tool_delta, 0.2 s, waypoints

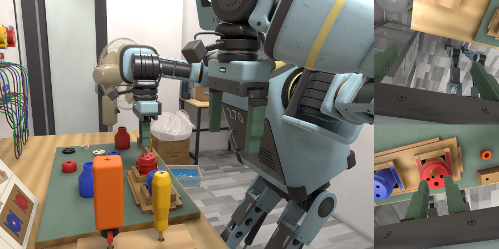R -111 246 734, 0 100 0, -37 0 93, 24. L 80 127 432, 1 100 0, -37 0 93, 110. Base. Camera 383, 1 25 97, 100 -5 0

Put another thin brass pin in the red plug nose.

R489534486500500500500 L500500500
